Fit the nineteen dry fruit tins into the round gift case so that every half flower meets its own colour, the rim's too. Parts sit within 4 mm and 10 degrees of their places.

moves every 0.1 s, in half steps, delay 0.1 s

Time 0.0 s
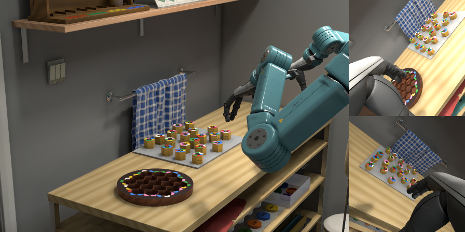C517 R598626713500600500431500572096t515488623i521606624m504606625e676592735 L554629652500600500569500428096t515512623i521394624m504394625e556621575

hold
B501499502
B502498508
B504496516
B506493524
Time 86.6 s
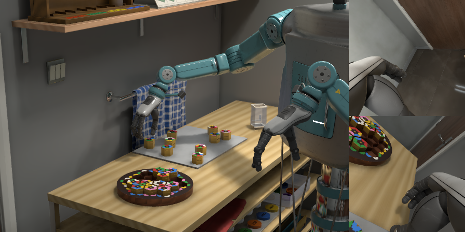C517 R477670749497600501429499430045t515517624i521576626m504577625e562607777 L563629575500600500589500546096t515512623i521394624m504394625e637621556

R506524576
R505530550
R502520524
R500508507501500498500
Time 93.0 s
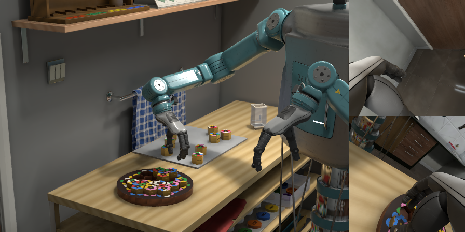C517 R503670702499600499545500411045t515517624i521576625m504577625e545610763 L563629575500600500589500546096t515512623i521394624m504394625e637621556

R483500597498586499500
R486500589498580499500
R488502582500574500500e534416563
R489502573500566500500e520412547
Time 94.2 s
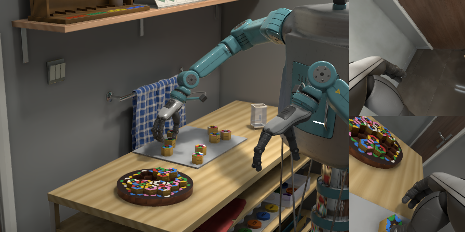C517 R496674746498600498422498438045t515517624i521576625m504577625e569588788 L563629575500600500589500546096t515512623i521394624m504394625e637621556

hold
hold
R502502501
R500512500
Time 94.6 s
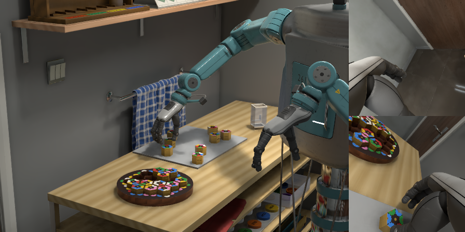C517 R496676747498600499419498441045t515517624i521576625m504577625e568588788 L563629575500600500589500546096t515512623i521394624m504394625e637621556

R499524502t500502500i500498500m500498500
R499530502t501504500m500499500
R500530500t500503500m500498500
R501522498t500505500i500495500m500496500
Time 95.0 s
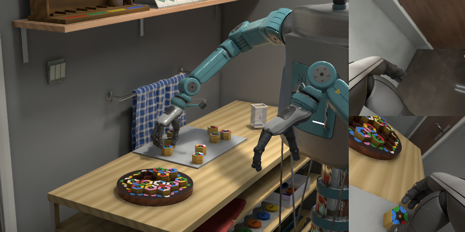C517 R495682747498600499419498441041t515520624i521575625m504576625e567591787 L563629575500600500589500546096t515512623i521394624m504394625e637621556

R500512500t500505500
R502506501i500495500m500496500
Rt500499500i499500500m500496500
R500502500t500501500i500499500m501500500
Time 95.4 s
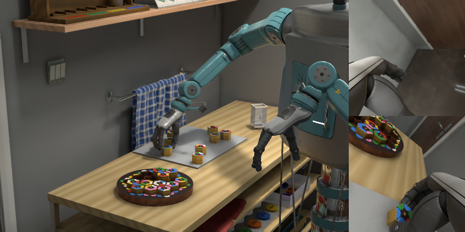C517 R496683747498600499419498441035t515522625i521572626m504572625e567592786 L563629575500600500589500546096t515512623i521394624m504394625e637621556

R499500502t501507499i500496499m500499500
R499490502t501513497i500493498m500499499
R500476500t501515497i500491498m500497499e496470507
R501456498t501513497m500496499e503462511
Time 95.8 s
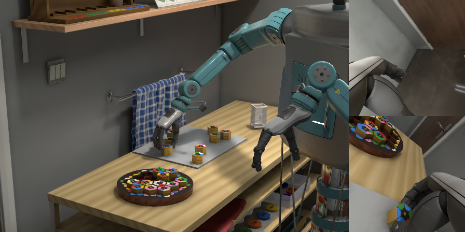C517 R495681747498600499419498441033t515524624i521571625m504572625e566589787 L563629575500600500589500546096t515512623i521394624m504394625e637621556

R501442494i499490498m500495499e521478512
R501438482500498500500e534506509
R500442465500496500500t501513497e533524504
R500458434500494500500e502516497
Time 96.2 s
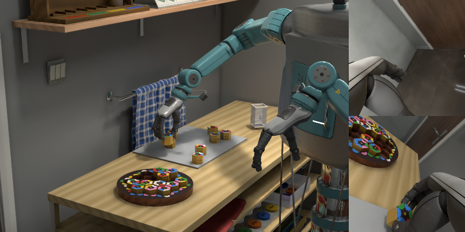C517 R496670745498600499420498441033t515524624i521571625m504571625e570587789 L563629575500600500589500546096t515512623i521394624m504394625e637621556

R502478408500490500500e465504488
R502490396500488500500e448502482
R501496398500488500500e446512477
R503498399500490500500e457534471
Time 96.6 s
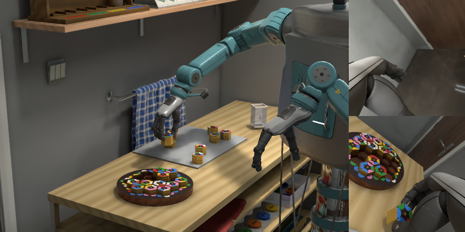C517 R496666723498600499425498434033t515524624i521571625m504571625e563591786 L563629575500600500589500546096t515512623i521394624m504394625e637621556

R503500394498490499500e473570460
R503500387497488501500e478592447
R503498376497486501500e474596431
R502498368500486500500
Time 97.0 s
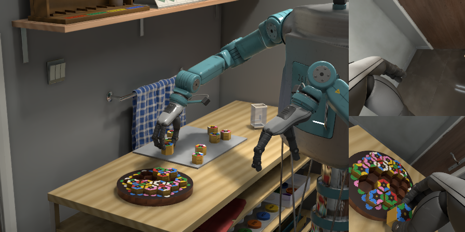C517 R497666700499600499430498428033t515524624i521571625m504571625e557608775 L563629576500600500589500546096t515512623i521394624m504394625e637621556

R502504373500486500500
R502516389499486502500
R501528417499490502500
R501536444
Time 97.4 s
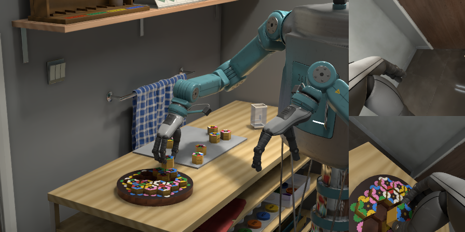C517 R497669678499600499437498422033t515524624i521571625m504571625e552620760 L563629575500600500589500546096t515512623i521394624m504394625e637621556

R499526474497498501500
R500510493
hold
R500498500500500500500
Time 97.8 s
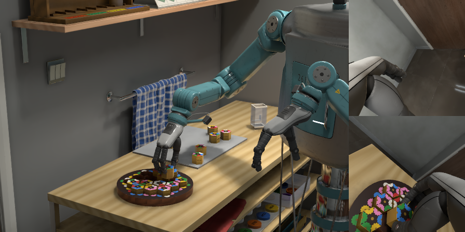C517 R497673673499600498438498421033t515524624i521571625m504571625e552624754 L563629575500600500589500546096t515512623i521394624m504394625e637621556

hold
hold
R502492501502500504500
R502488501503500507500
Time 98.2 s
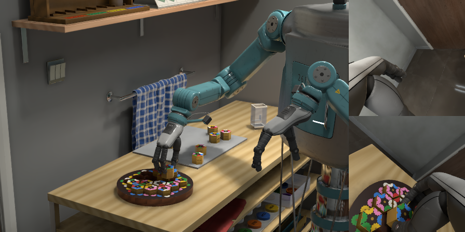C517 R497672673498600499438498421033t515524624i521571625m504571625e551624754 L563629575500600500589500546096t515512623i521394624m504394625e637621556

R501498498503498507500
R500514500
R500526500500500500500
R500528500
